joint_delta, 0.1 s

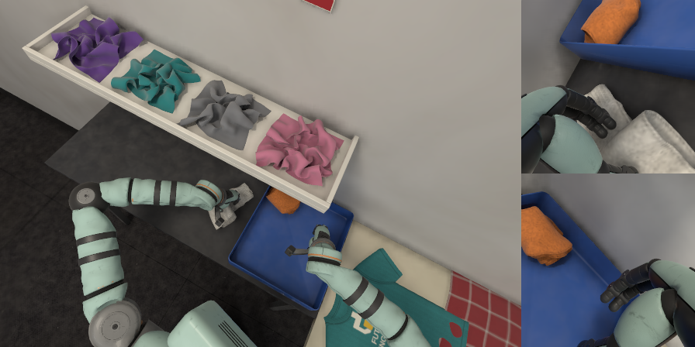R joints 124 67 -81 116 105 -95 108, 561 -114 952, 0 0 -100, 100 0 0, 43, tips 12 11 105, 17 67 105, 3 67 105. L joints 108 77 -85 114 97 -67 63, 568 185 838, -12 5 -99, -91 38 13, 42, tips 12 -12 104, 18 -66 105, 3 -67 105. Torso joints 102. Base. Camera 267 23 1776, 45 11 -89, 46 -88 12

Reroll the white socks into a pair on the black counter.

R502500500500502499500501t500500500i500500500m500499500 L480539508557387564545501t500500500i500500500m500501500 T499 B500500500
